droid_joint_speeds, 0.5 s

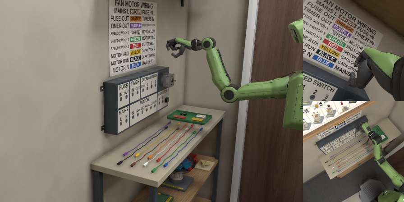R joints 71 1 87 -75 5, 750 -169 463, 71 5 -70, 70 -8 71, 11, tips 17 28 106, 17 65 108, 6 43 74, -10 40 66. Torso joints 664. Base. Camera 138 1466 647, 39 -89 -25, -91 -40 2

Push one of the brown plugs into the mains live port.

[0.00, 0.00, 0.00, 0.00, 0.00, 0.88, 0.000, 0.000, 0.000, 0.000, 0.000, 0.000, 0.000, 0.000, 0.000, 0.000, 0.000, 0.000, 0.000, 0.000, 0.000, 0.638]
